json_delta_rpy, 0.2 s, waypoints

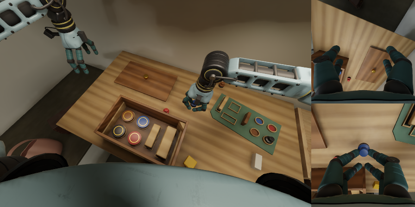R 394 -138 885, 0 1 -100, -37 -93 -1, 15, tips 19 -14 131, 19 17 131, -19 11 129, -19 -10 129. L 513 331 994, 0 0 -100, 100 -1 0, 104, tips 19 60 131, 19 -60 131, -19 -60 132, -19 60 131. Base. Camera 121 6 1351, 50 4 -87, 8 -100 0

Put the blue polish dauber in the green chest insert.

{"right": {"position": {"x": -8.7, "y": -67.8, "z": 1.6}, "rotation": {"roll": -0.4, "pitch": 0.5, "yaw": 0.7}, "grip": 0.00, "thumb": {"thumb_x": 0.0, "thumb_y": 4.2, "thumb_z": -1.4}, "index": {"index_x": 0.0, "index_y": -6.5, "index_z": -2.2}, "middle": {"middle_x": 0.0, "middle_y": 0.2, "middle_z": 0.3}, "ring": {"ring_x": 0.0, "ring_y": 0.4, "ring_z": -0.7}}, "left": {"position": {"x": -0.1, "y": 0.0, "z": 0.1}, "rotation": {"roll": 0.1, "pitch": 0.0, "yaw": 0.0}, "index": {"index_x": 0.0, "index_y": 0.5, "index_z": 0.0}, "middle": {"middle_x": 0.0, "middle_y": -0.4, "middle_z": -0.1}, "ring": {"ring_x": 0.0, "ring_y": 0.1, "ring_z": 0.5}}, "base": {"forward": -0.2, "left": -0.2, "turn_left": 0.0}}
